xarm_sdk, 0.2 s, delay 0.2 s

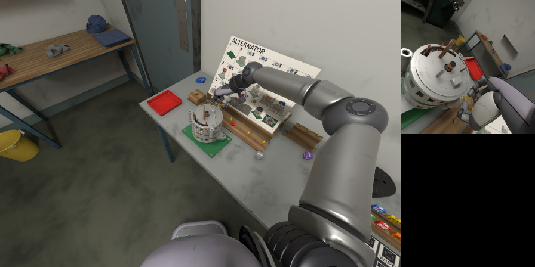R 593 -143 155, -1 -2 -100, 54 84 -2, 5, tips 16 29 90, 15 56 91, 6 37 56, -8 34 51. Base. Head -6 54. Camera 123 -9 612, 58 -6 -81, -10 -100 0
arm.set_servo_cartesian([592.8, -143.0, 155.3, -178.6, 0.2, 147.6])
arm.set_gripper_position(54)
arm.move_thumb(15.6, 28.9, 89.6)
arm.move_index(15.2, 56.1, 90.6)
arm.move_middle(5.6, 37.0, 55.6)
arm.move_ring(-8.2, 33.9, 50.9)
base.move(0.0, 0.0, 0.0)
head.move(-5.6, 54.4)

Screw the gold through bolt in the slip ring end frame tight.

arm.set_servo_cartesian([592.6, -141.8, 155.2, -179.8, 0.2, 166.3])
arm.set_gripper_position(77)
arm.move_thumb(15.6, 25.9, 89.6)
arm.move_index(15.2, 55.1, 90.6)
arm.move_middle(5.6, 37.0, 59.3)
arm.move_ring(-8.2, 33.9, 53.5)
base.move(-0.1, 0.0, 0.0)
